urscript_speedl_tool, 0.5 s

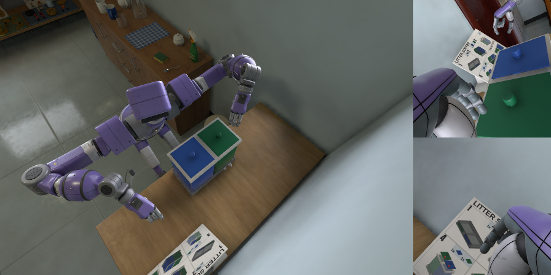R -188 884 124, 33 92 -22, 76 -39 -51, 26, tips 15 19 124, 15 75 125, 7 43 74, -10 40 66. L 142 796 542, -7 99 -12, 29 14 95, 42, tips 15 -18 125, 21 -76 125, 4 -76 125, -13 -76 122. Base. Camera 1145, 2 88 48, 100 -2 0

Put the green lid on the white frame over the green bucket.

speedl(in_tool([0.000, 0.000, 0.000, 0.00, 0.00, 0.00]), a=5) # right
rq_move(186) # right
set_thumb([0.000, 0.000, 0.000]) # right
set_index([0.000, 0.000, 0.000]) # right
set_middle([0.000, 0.000, 0.000]) # right
set_ring([0.000, 0.000, 0.000]) # right
speedl(in_tool([-0.100, 0.170, 0.015, 0.21, -0.07, -0.08]), a=5) # left
rq_move(143) # left
set_thumb([0.000, 0.000, 0.000]) # left
set_index([0.000, 0.000, 0.000]) # left
set_middle([0.000, 0.000, 0.000]) # left
set_ring([0.000, 0.000, 0.000]) # left
set_base([0.000, 0.000, 0.000])
